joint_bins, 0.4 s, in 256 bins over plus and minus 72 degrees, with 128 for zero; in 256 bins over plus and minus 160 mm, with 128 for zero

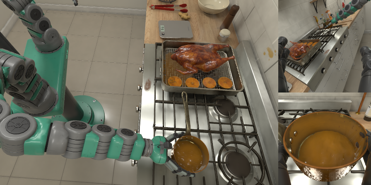R joints 19 7 35 26 -33 -3 46, 702 -609 135, 93 -20 -32, -19 -98 5, 122, tips 0 -71 147, 12 70 147, -12 67 147. L joints 51 -3 9 36 56 31 -66, 384 133 316, 40 -91 -9, -85 -33 -41, 126, tips 0 75 145, 12 -74 147, -12 -74 147. Camera 502 -686 771, 9 48 -87, 99 -14 2

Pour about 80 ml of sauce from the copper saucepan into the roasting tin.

125 131 128 126 87 127 170 218 128 128 128 128 128 128 128 128 128 128 128 128 128 128 128 128 255 128 128 128 128 128 128 128 128 128
